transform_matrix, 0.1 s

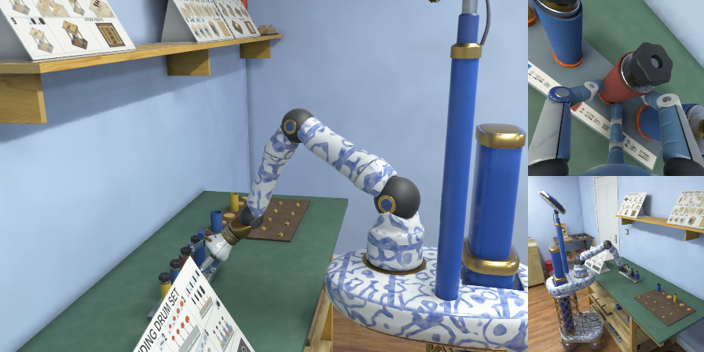R 661 -82 46, 71 26 -65, 33 -94 -3, 38, tips 0 -26 147, 12 24 145, -24 14 148. Base. Camera 39 1273 772, 26 -92 -28, -96 -26 -3
matrix: 0.624 0.327 0.710 0.661 0.194 -0.945 0.264 -0.082 0.757 -0.027 -0.653 0.046; gripper: 0.038; thumb: 0.000 -0.026 0.147; index: 0.012 0.024 0.145; middle: -0.024 0.014 0.148
base: 0.000 0.000 0.000

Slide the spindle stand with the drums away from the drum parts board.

matrix: 0.608 0.354 0.710 0.691 0.205 -0.935 0.291 -0.054 0.767 -0.032 -0.641 0.045; gripper: 0.025; thumb: 0.000 -0.018 0.145; index: 0.013 0.007 0.144; middle: -0.012 0.007 0.144
base: 0.000 0.000 -0.001
